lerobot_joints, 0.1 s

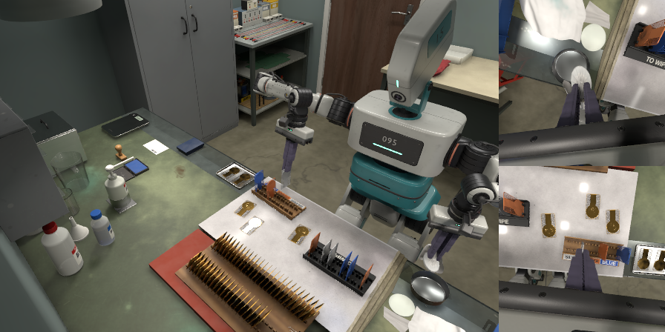R joints 123 66 -92 131 107 -98 69, 354 -259 202, 21 -1 -98, -7 -100 0, 1. L joints 94 73 -77 134 103 -96 87, 322 262 125, 3 -9 -100, 43 -90 9, 10. Torso joints 250. Base. Camera 1140 313 942, -57 -55 -60, -68 73 -3
{"right_j1.pos": 122.5, "right_j2.pos": 66.5, "right_j3.pos": -92.1, "right_j4.pos": 130.9, "right_j5.pos": 106.7, "right_j6.pos": -97.7, "right_j7.pos": 69.4, "right_grip.pos": 1, "left_j1.pos": 93.7, "left_j2.pos": 73.5, "left_j3.pos": -76.7, "left_j4.pos": 133.6, "left_j5.pos": 103.3, "left_j6.pos": -96.1, "left_j7.pos": 87.2, "left_grip.pos": 7, "t1.pos": 250.4, "forward.pos": 0.0, "left.pos": 0.0, "turn_left.pos": 0.0}

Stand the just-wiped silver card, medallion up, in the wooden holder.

{"right_j1.pos": 122.5, "right_j2.pos": 66.2, "right_j3.pos": -92.2, "right_j4.pos": 130.6, "right_j5.pos": 106.8, "right_j6.pos": -97.8, "right_j7.pos": 69.5, "right_grip.pos": 0, "left_j1.pos": 92.7, "left_j2.pos": 72.3, "left_j3.pos": -78.5, "left_j4.pos": 135.7, "left_j5.pos": 100.6, "left_j6.pos": -98.8, "left_j7.pos": 90.8, "left_grip.pos": 0, "t1.pos": 250.5, "forward.pos": -0.1, "left.pos": 0.0, "turn_left.pos": 0.0}
